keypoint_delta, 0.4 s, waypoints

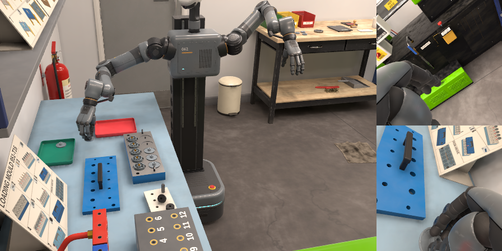R -446 832 1497, -1 100 2, -29 2 -96, 7, tips 16 36 123, 25 59 125, 6 60 125, -13 41 58. L 509 598 1778, 0 100 1, -27 -1 96, 96, tips 17 13 122, 29 -106 123, 6 -107 125, -18 -107 121. Base. Camera 928, 0 46 89, 100 -1 0

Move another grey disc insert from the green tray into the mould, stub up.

R599501505498501495502500507t502511496i500495498m500494497r500501498 L500500500 B500500500
